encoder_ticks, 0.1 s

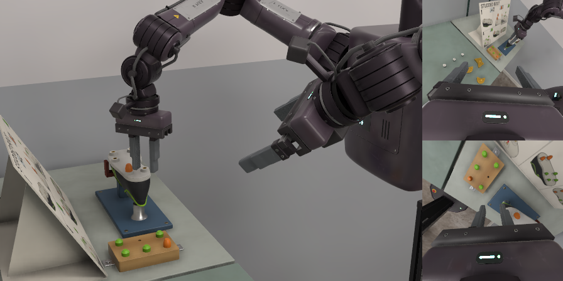R joints 128 36 -131 93 -72 28 93, 529 -246 177, 1 -1 -100, 74 -68 1, 32. L joints 66 82 -30 119 -65 36 -72, 457 205 376, 36 -76 -55, -72 -60 36, 110. Torso joints 724. Base. Camera 809 945 656, -32 -89 -33, -94 34 -1
3508,2462,553,3105,1228,2372,3101,32,2796,2985,1710,3397,1304,2454,1228,110,724,0,0,2048

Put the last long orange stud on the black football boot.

3489,2436,548,3135,1277,2355,2855,32,2795,2985,1711,3398,1305,2454,1228,110,725,0,0,2048
